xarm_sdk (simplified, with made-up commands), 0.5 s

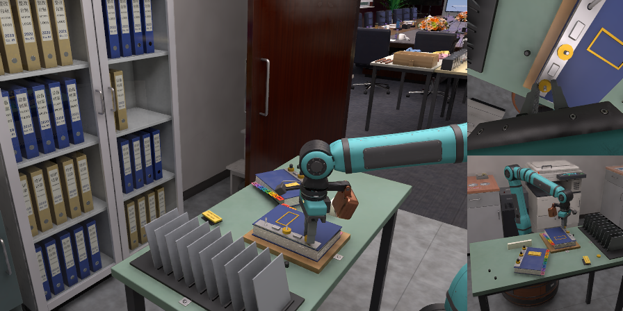R 358 266 78, 0 0 -100, 82 -58 0, 24. Base. Camera -248 1011 695, 72 -58 -38, -62 -78 0
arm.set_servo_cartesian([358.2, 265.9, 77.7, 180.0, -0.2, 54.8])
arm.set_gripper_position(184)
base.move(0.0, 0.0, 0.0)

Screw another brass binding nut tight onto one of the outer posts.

arm.set_servo_cartesian([357.7, 266.0, 77.7, 180.0, -0.1, 54.8])
arm.set_gripper_position(267)
base.move(0.0, -0.1, 0.0)
